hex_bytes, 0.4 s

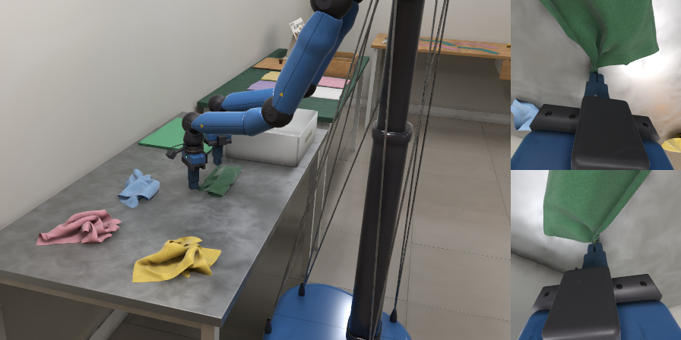R -115 785 1968, 0 100 0, -88 0 -48, 2. L -183 785 1737, 0 100 -1, 48 -1 -88, 2. Base. Camera 1612, 2 38 92, 100 -4 0

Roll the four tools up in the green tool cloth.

78B7C581E800800800FFF78383A81D8178007F5FEA800800800
